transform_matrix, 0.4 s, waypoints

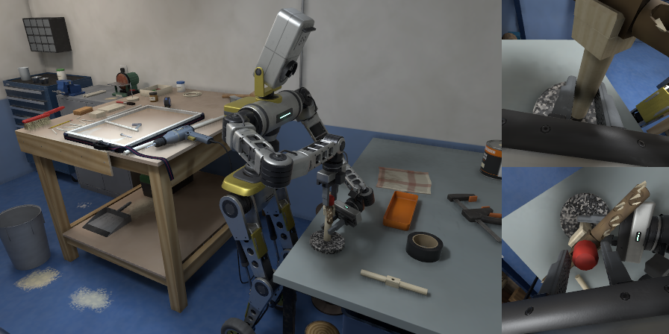R 350 -88 191, 0 0 -100, 14 99 0, 42. L 349 -90 69, -33 -88 -33, -94 35 0, 26. Base. Camera 794 -1154 845, -54 73 -42, 81 58 -3
right matrix: -0.990 0.143 0.002 0.350 0.143 0.990 -0.002 -0.088 -0.003 -0.001 -1.000 0.191; gripper: 0.042
left matrix: -0.115 -0.936 -0.334 0.349 -0.306 0.353 -0.884 -0.090 0.945 0.001 -0.327 0.069; gripper: 0.026
base: 0.000 0.000 0.000

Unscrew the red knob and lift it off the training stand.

right matrix: -0.515 0.857 -0.001 0.350 0.857 0.515 -0.004 -0.087 -0.003 -0.002 -1.000 0.191
left matrix: -0.115 -0.935 -0.335 0.349 -0.306 0.354 -0.884 -0.089 0.945 0.001 -0.327 0.069; gripper: 0.000
